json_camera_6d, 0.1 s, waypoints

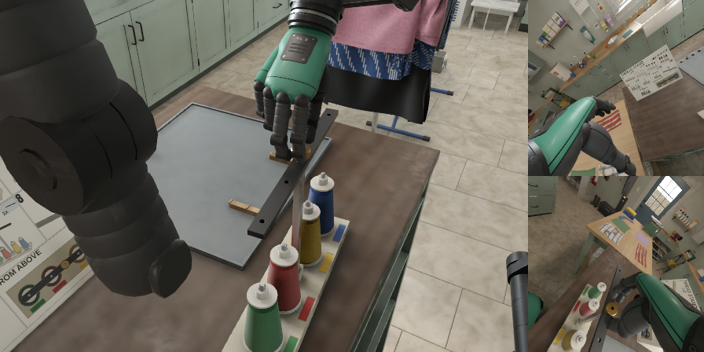R 48 -42 591, 2 80 60, -46 54 -70, 31, tips 15 24 124, 24 70 126, 6 70 126, -10 40 66, -21 39 60. L -78 -2 96, 0 79 61, 94 20 -27, 96, tips 15 12 123, 21 -106 124, 4 -106 125, -13 -107 122, -28 -104 102. Base. Camera 621, -1 -79 -62
{"right": {"position": [0.048, -0.042, 0.591], "rotation": [0.887, 0.260, -0.381, -0.461, 0.543, -0.702], "gripper": 0.031, "thumb": [0.015, 0.024, 0.124], "index": [0.024, 0.070, 0.126], "middle": [0.006, 0.070, 0.126], "ring": [-0.010, 0.040, 0.066], "little": [-0.021, 0.039, 0.060]}, "left": {"position": [-0.078, -0.002, 0.096], "rotation": [0.339, -0.577, 0.743, 0.941, 0.204, -0.271], "gripper": 0.096, "thumb": [0.015, 0.012, 0.123], "index": [0.021, -0.106, 0.124], "middle": [0.004, -0.106, 0.125], "ring": [-0.013, -0.107, 0.122], "little": [-0.028, -0.104, 0.102]}, "base": [0.000, 0.000, 0.000]}

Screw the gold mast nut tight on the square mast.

{"right": {"position": [0.052, -0.039, 0.591], "rotation": [0.925, -0.258, 0.277, 0.377, 0.557, -0.740], "gripper": 0.031, "thumb": [0.015, 0.024, 0.124], "index": [0.023, 0.070, 0.126], "middle": [0.006, 0.070, 0.126], "ring": [-0.010, 0.040, 0.066], "little": [-0.021, 0.040, 0.058]}, "left": {"position": [-0.079, -0.002, 0.096], "rotation": [0.339, -0.580, 0.741, 0.941, 0.209, -0.267], "gripper": 0.096, "thumb": [0.015, 0.012, 0.123], "index": [0.021, -0.106, 0.124], "middle": [0.004, -0.106, 0.125], "ring": [-0.013, -0.107, 0.122], "little": [-0.028, -0.104, 0.102]}, "base": [0.000, 0.000, 0.000]}
